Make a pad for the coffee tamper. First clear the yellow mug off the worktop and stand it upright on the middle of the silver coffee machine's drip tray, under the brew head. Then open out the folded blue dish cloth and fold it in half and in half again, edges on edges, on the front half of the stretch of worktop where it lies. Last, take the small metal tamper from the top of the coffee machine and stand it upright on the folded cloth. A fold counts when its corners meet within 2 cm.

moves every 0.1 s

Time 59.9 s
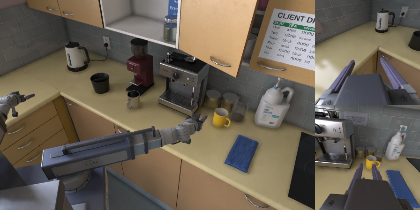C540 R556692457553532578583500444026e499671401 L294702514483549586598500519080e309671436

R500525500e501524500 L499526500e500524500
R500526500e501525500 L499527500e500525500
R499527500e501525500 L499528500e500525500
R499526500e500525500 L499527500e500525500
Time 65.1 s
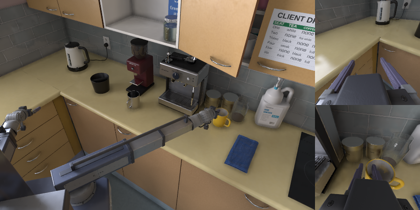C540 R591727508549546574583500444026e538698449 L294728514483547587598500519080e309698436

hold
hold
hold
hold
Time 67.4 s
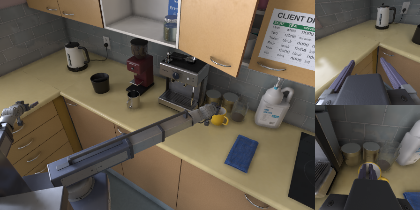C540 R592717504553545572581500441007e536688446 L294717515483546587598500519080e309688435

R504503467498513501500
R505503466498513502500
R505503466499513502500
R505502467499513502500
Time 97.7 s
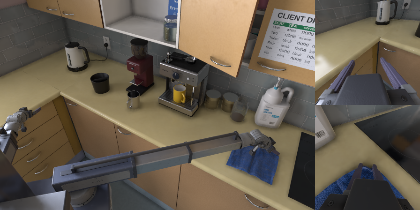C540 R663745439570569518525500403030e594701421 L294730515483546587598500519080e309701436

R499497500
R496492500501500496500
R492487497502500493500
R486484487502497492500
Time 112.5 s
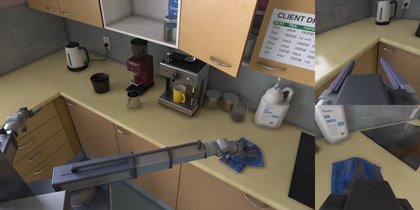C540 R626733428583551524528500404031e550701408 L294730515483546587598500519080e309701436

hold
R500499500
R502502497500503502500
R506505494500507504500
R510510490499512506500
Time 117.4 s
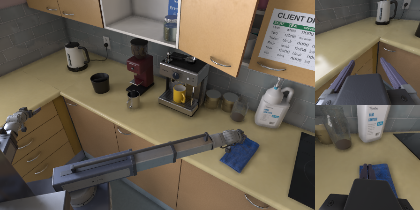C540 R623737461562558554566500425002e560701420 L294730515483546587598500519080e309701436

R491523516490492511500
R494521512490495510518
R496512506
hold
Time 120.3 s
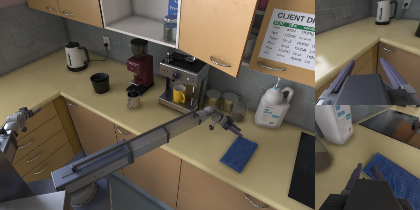C540 R621739467579560485485495401035e550701463 L294730515483546587598500519080e309701436

R502497498498520500500
R501497499499520500500
R501497499499518500500
R501497499499514500500
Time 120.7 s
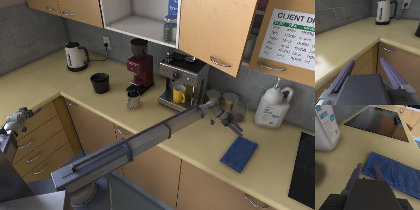C540 R622738467573559466462494408035e556701475 L294730515483546587598500519080e309701436

R500497500499509500500
hold
hold
R499498499
hold
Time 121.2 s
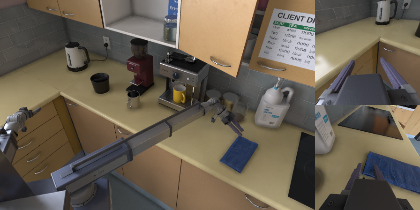C540 R622738467569559457452493412035e558701479 L294730515483546587598500519080e309701436

hold
hold
R492498491501502499497
R483498481501503499500
R471498468502505499500
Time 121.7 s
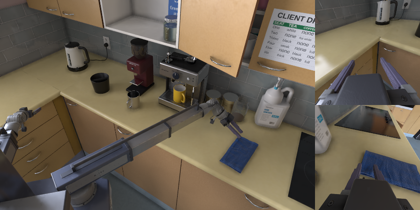C540 R618738462568558456450494414033e556701476 L294730515483546587598500519080e309701436

R464498460502506499500
R461498455502507499500
R460498454502507499500
R460499455502507499500
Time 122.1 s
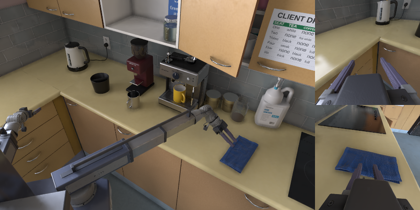C540 R606738447566559453443497418032e543701463 L294730515483546587598500519080e309701436

R460499455502508499500
R462499456502507499500
R465502459503507500500
R476510466505505504500
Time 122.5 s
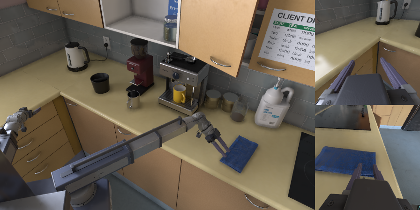C540 R591739430562559449436500423032e531701449 L294730515483546587598500519080e309701436

R488517475508504508500
R498519486508502509500
R502516493507501508468
R503509499504500505500
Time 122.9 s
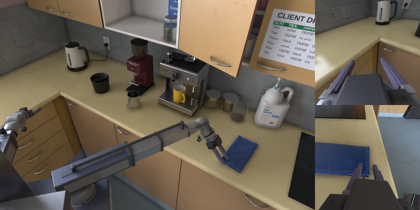C540 R589745422553570453433501426032e533701440 L294730515483546587598500519080e309701436

R502503502
R502499504
R504499506
R505499506
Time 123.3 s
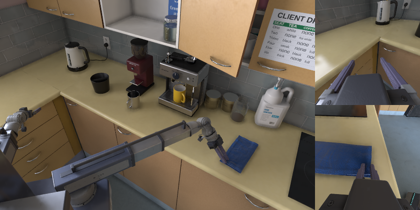C540 R590746424552572454433500425016e535701441 L294730515483546587598500519080e309701436

R504499506
R502499503
hold
hold
hold
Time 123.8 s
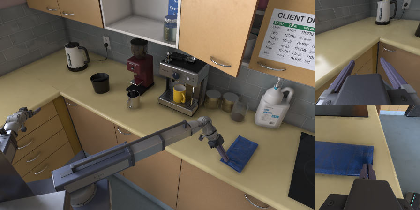C540 R591746425552572454433500425003e536701442 L294730515483546587598500519080e309701436

R498494498498500498500
R497490496496500496500
R495492495
R495497494499500499500
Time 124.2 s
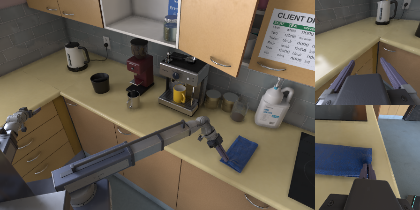C540 R590744424554569452433500425003e534701442 L294730515483546587598500519080e309701436

R496500495
hold
R499499500500500500500
hold
hold
R499499500500500500517
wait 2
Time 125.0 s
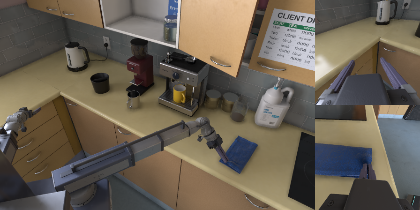C540 R590745423554569452433500425003e534701441 L294730515483546587598500519080e309701436

hold
hold
R499498500
hold
hold
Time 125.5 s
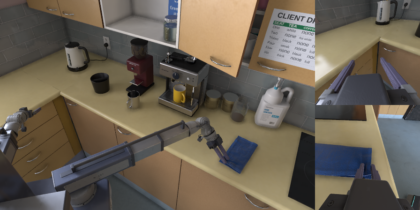C540 R590745423554569452433500425020e534701441 L294730515483546587598500519080e309701436

R498499498
R495499496
R492496494499499499500
R488489495496499496500
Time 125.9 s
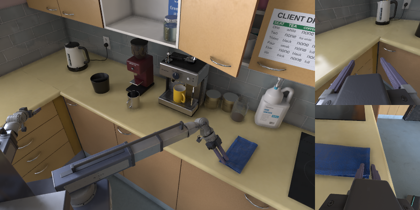C540 R588745421554569452434500425020e532701440 L294730515483546587598500519080e309701436

R492484502494499493515
R500482515493499493500
R514485528494498495500
R526491539496496498500
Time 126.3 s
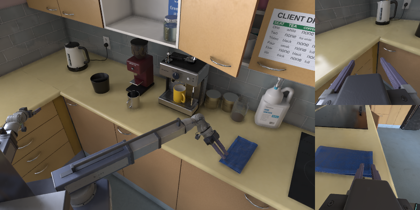C540 R590739428561560448435499424026e529701446 L294730515483546587598500519080e309701436

R533495544497495500500
R535497547498495501500
R535498547498496501500
R535498547499496501500
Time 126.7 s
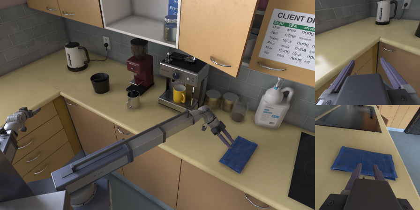C540 R603738446563559450440496420035e541701461 L294730515483546587598500519080e309701436

R535498546499495501500
R535498546499495501500
R531498542499495501500
R525498534499496500500
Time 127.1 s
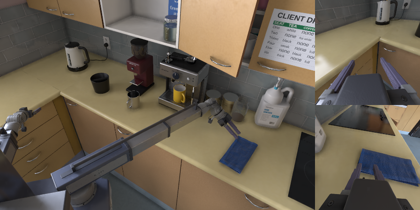C540 R615738462565559452445494417035e554701477 L294730515483546587598500519080e309701436

R515498520
R506497509
R501498502
R499498500500500500500
hold
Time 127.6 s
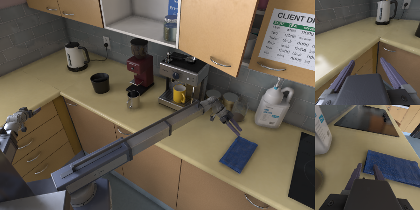C540 R620738467566559453446493416035e558701482 L294730515483546587598500519080e309701436

R500500498500500501500
R509508492503499505500
R518517486506499509500
R522523484509500512500
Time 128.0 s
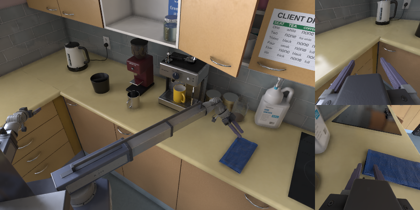C540 R623741464563564456447493415035e563701478 L294730515483546587598500519080e309701436

R518523488509500512465
R509514491506500509500
R501505494
R495500495
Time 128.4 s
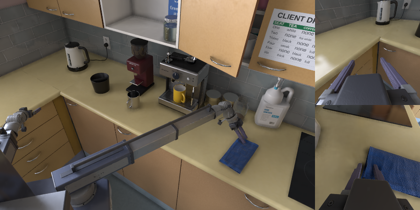C540 R628748461555574461448493415035e572701472 L294730515483546587598500519080e309701436

R495499494501500500500
R495499495
R495499495
hold
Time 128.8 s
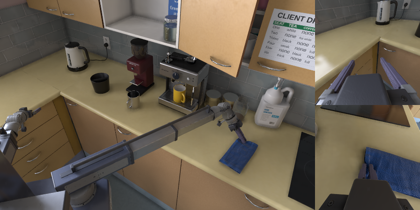C540 R626748458555574461448494415008e570701470 L294730515483546587598500519080e309701436

hold
hold
R498496499500502497500
R497491498500504494500
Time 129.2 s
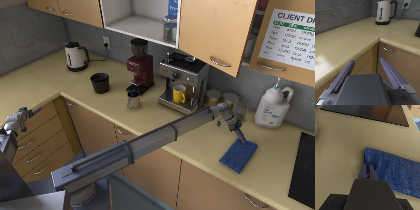C540 R626747458556573461447495415008e569701469 L294730515483546587598500519080e309701436

R495483497498505489500
R492475494496505486500
R487469490493504484500
R483466484491503484500
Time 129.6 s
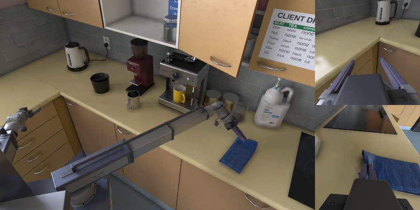C540 R623740456564562454442500419005e562701471 L294730515483546587598500519080e309701436

R478466479490503486500
R475469475491503488500
R473475472493504491500
R472482470495504493500
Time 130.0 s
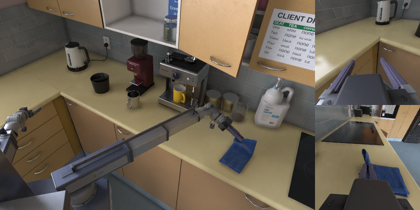C540 R613728445571543444438500421005e549701467 L294730515483546587598500519080e309701436

R471488469497504496500
R471495469499504499500
R472502469501504502500
R473508471503504504500
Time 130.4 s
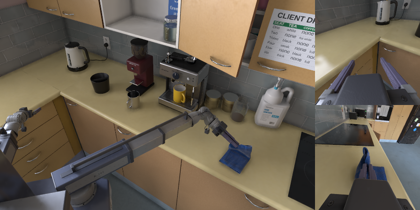C540 R603728433569542441435500424005e539701458 L294730515483546587598500519080e309701436

R477511476504504505500
R483511482504503504500
R491507490503502503500
hold
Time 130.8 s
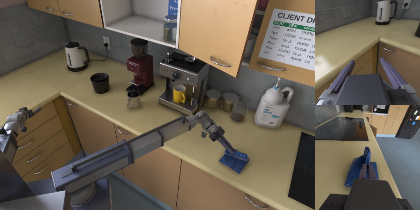C540 R597732427564548441432500427005e535701451 L294730515483546587598500519080e309701436

R499499500
hold
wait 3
R496510495504498504500
R493520491508497508500
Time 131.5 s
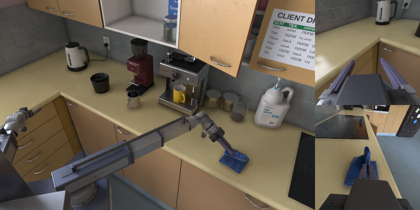C540 R597733427564550442433500426005e535701450 L294730515483546587598500519080e309701436

R493527490511498511500
R495525494511499511515
R497517497507500508500
hold
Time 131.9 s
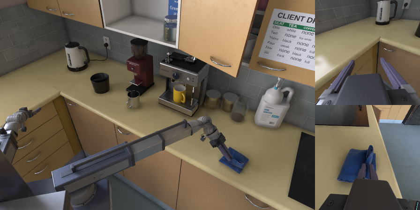C540 R595742424557565450434501425010e537701443 L294730515483546587598500519080e309701436

R499501500501500501500
R499499500
hold
hold
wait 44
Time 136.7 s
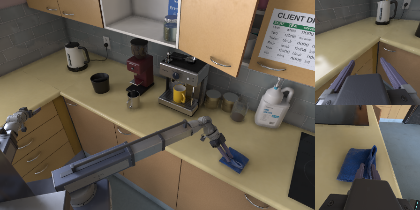C540 R595743424557566451434501425020e537701442 L294730515483546587598500519080e309701436

R497499497
R494499493
R490497489
R487494488498500498500
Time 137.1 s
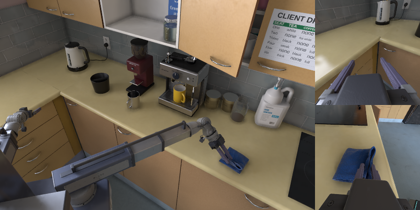C540 R592743421557566451434501425020e535701440 L294730515483546587598500519080e309701436

R485487492495499495500
R484480499493498492540
R483478507493493491500
R482481512495489492500
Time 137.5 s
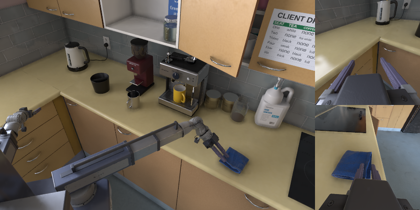C540 R587736421566556450439501421026e525701440 L294730515483546587598500519080e309701436

R481484516496484493500
R482486518497482494500
R481488519497481495500
R482489519497482495500
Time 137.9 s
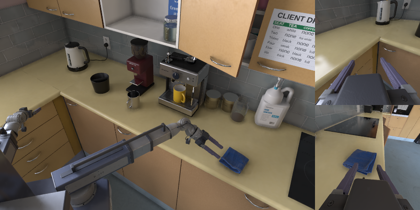C540 R579732428580548465459501409060e509701437 L294730515483546587598500519080e309701436

R484490516498485496500
R488492512499488497500
R493495506499493498500
hold
